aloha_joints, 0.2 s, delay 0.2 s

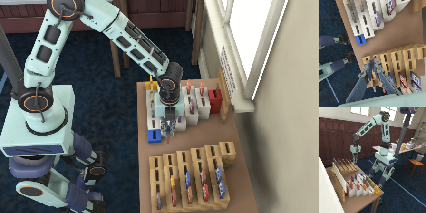R joints -13 24 -24 114 13 45 -108, 462 -52 177, 0 0 -100, 100 0 0, 8. Torso joints 388. Base. Camera 383 -730 1153, 4 63 -78, 100 -7 0
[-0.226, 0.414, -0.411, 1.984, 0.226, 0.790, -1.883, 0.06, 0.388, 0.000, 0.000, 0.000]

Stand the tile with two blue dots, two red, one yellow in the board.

[-0.413, 0.446, -0.402, 1.863, 0.226, 0.879, -1.667, 0.00, 0.388, 0.000, 0.000, 0.000]
